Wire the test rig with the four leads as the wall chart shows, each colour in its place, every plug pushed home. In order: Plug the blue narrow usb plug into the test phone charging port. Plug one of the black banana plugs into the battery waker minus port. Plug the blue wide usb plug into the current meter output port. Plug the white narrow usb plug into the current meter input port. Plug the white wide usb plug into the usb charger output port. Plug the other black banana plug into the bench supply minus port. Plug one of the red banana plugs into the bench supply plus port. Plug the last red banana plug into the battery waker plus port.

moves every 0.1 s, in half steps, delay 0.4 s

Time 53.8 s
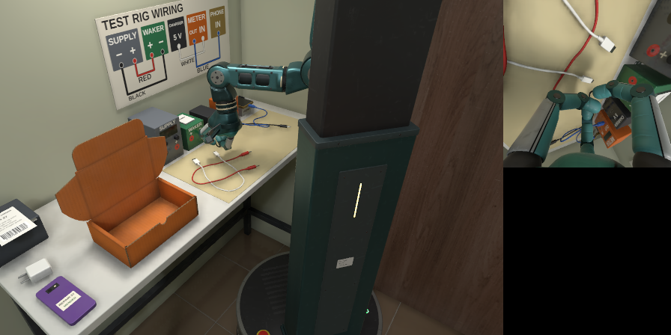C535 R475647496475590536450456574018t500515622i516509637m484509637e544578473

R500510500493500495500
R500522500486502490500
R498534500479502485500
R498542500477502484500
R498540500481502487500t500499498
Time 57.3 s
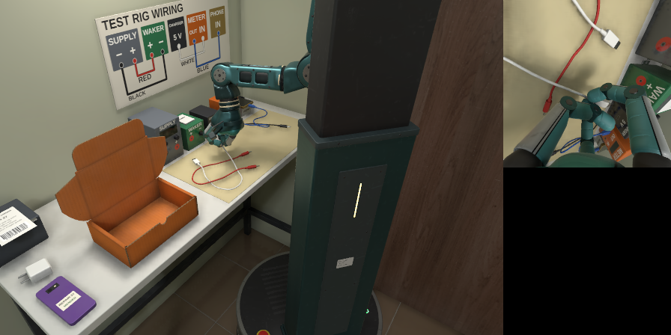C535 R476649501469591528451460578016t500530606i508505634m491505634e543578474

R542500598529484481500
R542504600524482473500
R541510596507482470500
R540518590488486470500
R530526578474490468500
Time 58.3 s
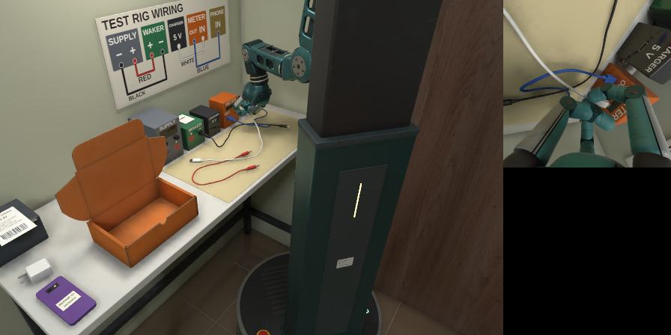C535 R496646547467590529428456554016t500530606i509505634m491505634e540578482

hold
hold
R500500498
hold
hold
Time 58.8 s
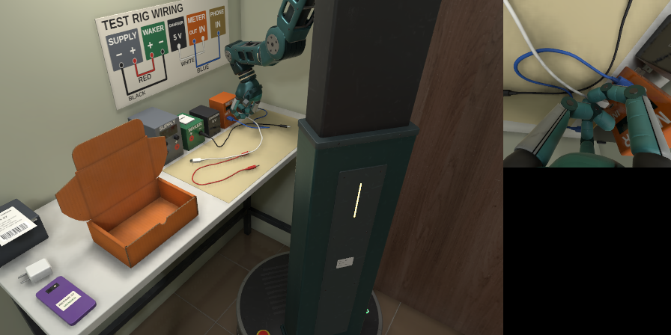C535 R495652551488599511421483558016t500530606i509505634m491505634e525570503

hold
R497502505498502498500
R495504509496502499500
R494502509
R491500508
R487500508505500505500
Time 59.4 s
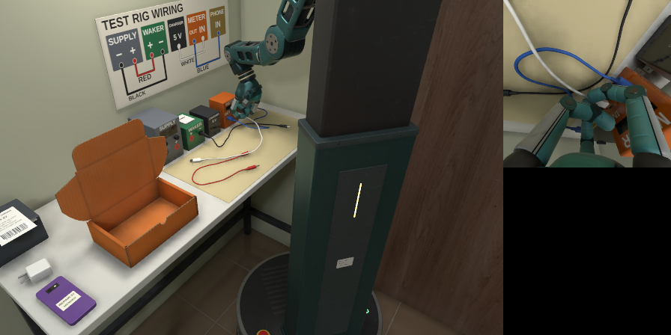C535 R495652551488599511421483559016t500530606i509505634m491505634e524569504

R482498513510500512500
R479496518
R475494521t500499499
R475496521
R482498515
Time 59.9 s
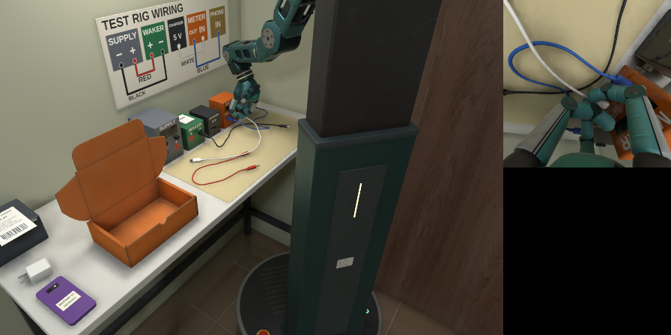C535 R494653552488599510421484560016t500530606i509505634m491505634e522567507

R490496510503500504500t500500501
R496496503502500502500
R500500500497500494500
R504502497492500489500
hold
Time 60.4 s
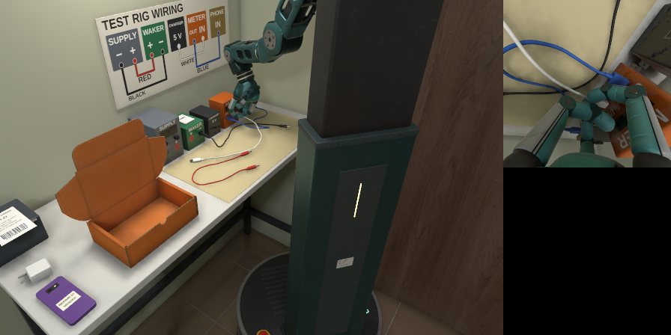C535 R492653553484598512422480559016t500529605i509505633m491505633e522568507

R504500497497500496500
hold
hold
R500500500488500510500t500489512i500500503m501500503
R498502502475500519500t500463529i505503504m495503504
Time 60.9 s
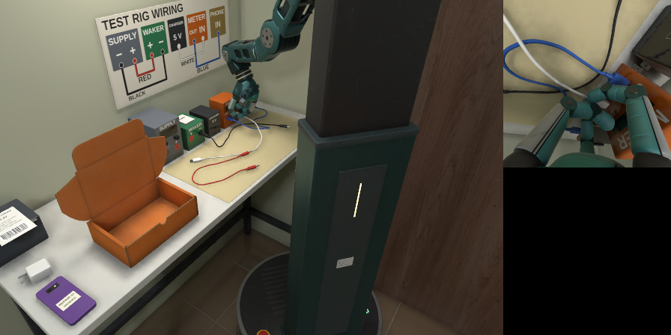C535 R493653553488599510421484560016t500529606i509505634m491505634e521567508

R501502504471500521500t500459527i509505504m491505504
R501500506477500518500i509505502m491505502
R503494504488502512500t500484507i507504501m496502500
R508488497499502508500t500488504i504502500m500500499
R514480489508502509500t500490503i499500499
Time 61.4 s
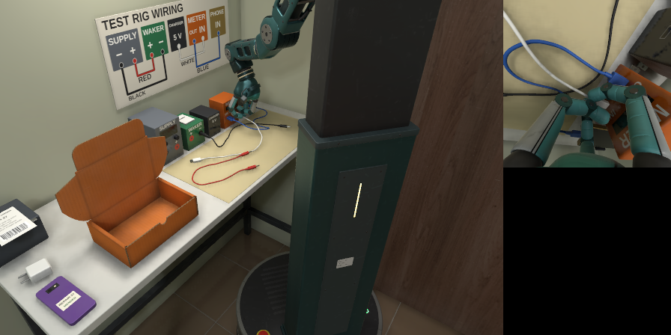C535 R493653553482598501422485561009t500518619i509505636m491505636e521564513

R520472486514504512500t500494502i497498499
R522468488519504513500t500500499i497498499
R519466482529502513500t500503499
R514464477539498513500
R502472465549492512500
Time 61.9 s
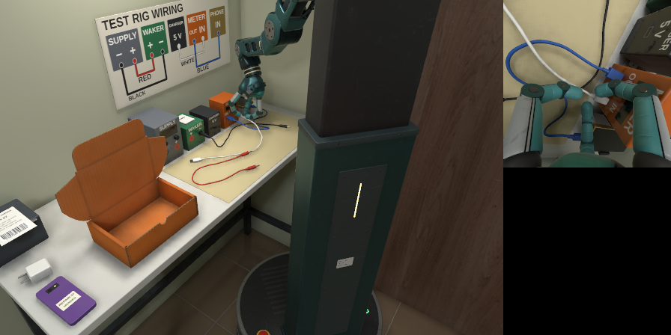C535 R494650552471595493425481563023t500481637i519511638m484509637e525565514

R483486450558480506500
R466498435565466501500
R453502427567458500500
R445504420559452502500
R440504415549448503500
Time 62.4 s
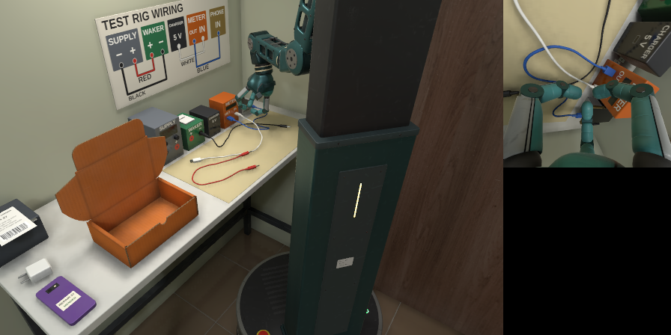C535 R497642548459589520428455553020t500482636i516509637m484509637e539577487

R436502412531448501500
R433502408506452497500
R435504410482458489500
R436510414466462480500
R441516419456464471500
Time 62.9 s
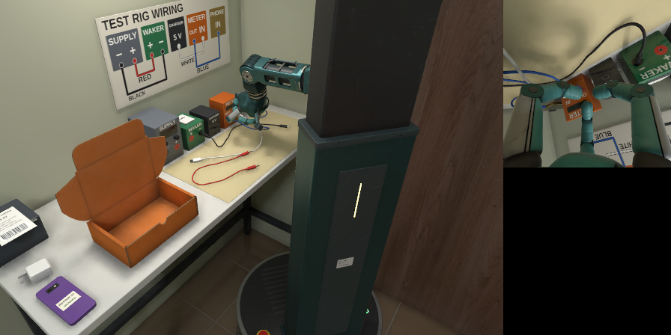C535 R485641529445570545420441493019t500482636i516509637m484509637e557577466

R446520426456466467500
R455520441460472469500
R468514459471480475500
R484506476483488485500
R494502491493494493500
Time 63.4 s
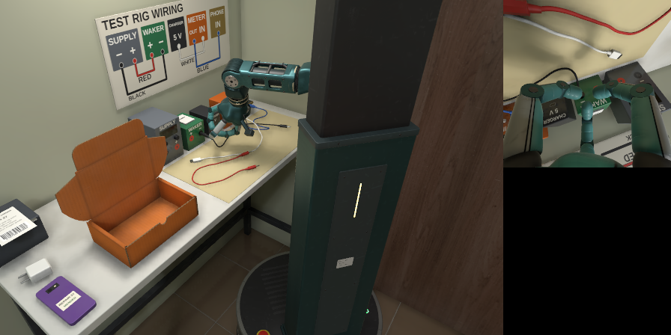C535 R469643504443581512420447472019t500482636i516509637m484509637e550578472

hold
hold
Rt500502506
R500500500t500507507
Rt500512501
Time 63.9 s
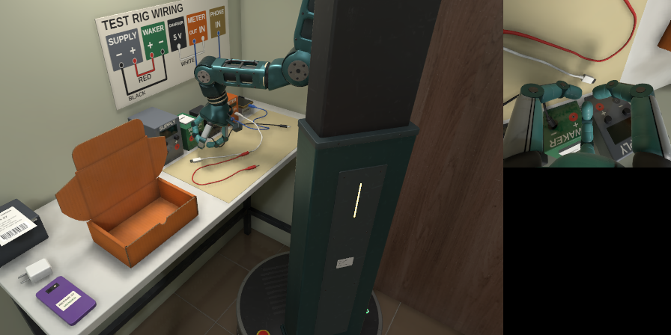C535 R462647494459590485416456469019t500482636i516509637m484509637e533577477

Rt500519489
Rt500519488
Rt500518487
Rt500516486
Rt500515485
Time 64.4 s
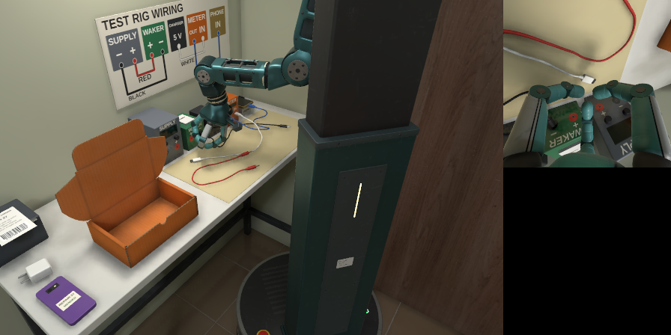C535 R462647494459590485416456469015t500489642i516509637m484509637e533577477

Rt500514485
Rt500512487
Rt500509490
hold
hold
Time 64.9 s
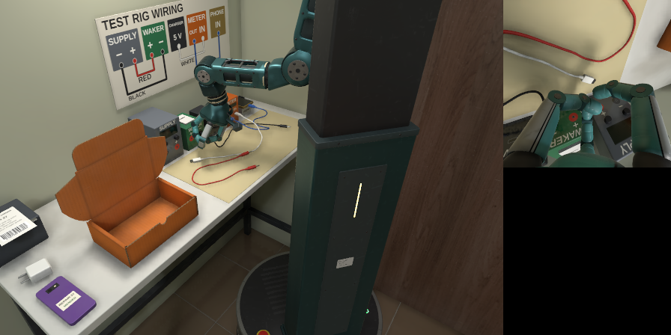C535 R462647494459590485416456469019t500517620i516509637m484509637e533577477

R500510498501502494500
R500522498503502485500
R498536498506504479500
R497542496510506474500t500499498
R497540496506504479500t500499497
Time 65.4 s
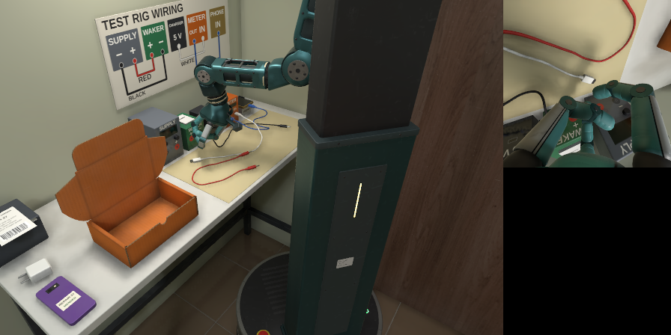C535 R462647494459590485416456469027t500530606i516509637m484509637e533577477

R500532498504502489500t500499498
R502524500501500496500
R502514500
R500506500t500500501
hold
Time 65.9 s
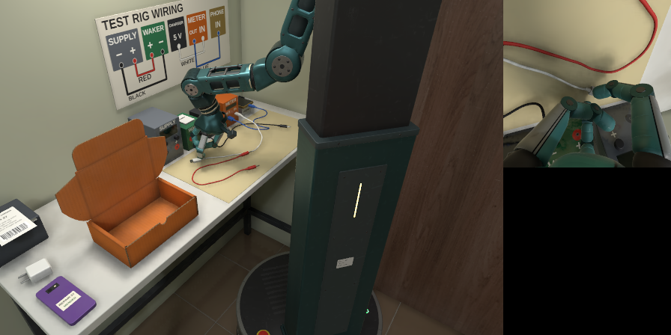C535 R462656493475596491408474470027t500529604i516509637m484509637e521574479

R498500500t500501502
Rt500501502
Ri493496502m507496502
Rt500499498i493496501m507496501
Ri489493491m511493491
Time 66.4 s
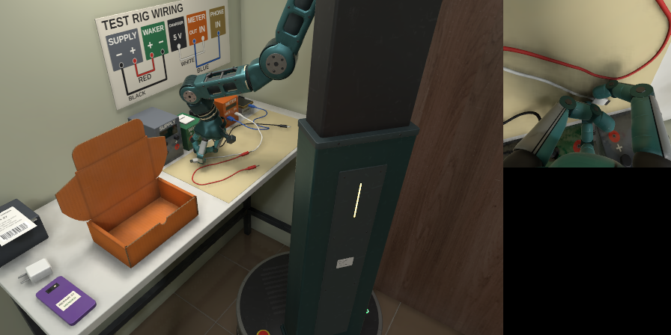C535 R462660493477597492408476470027t500529604i516509637m484509637e519573479

Ri488493490m512493490
Ri489494490m511494490
Ri489494490m511494490
hold
Rt500501501
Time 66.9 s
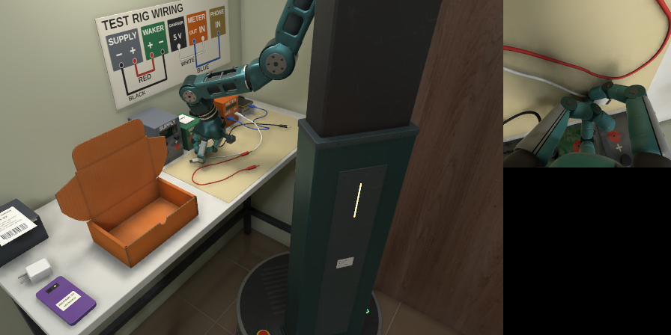C535 R462660493477597492408475470017t500529604i509505637m491505637e519573479

Rt500501502
Rt500501502
hold
hold
R500492500500500502500
R502484502499502504500
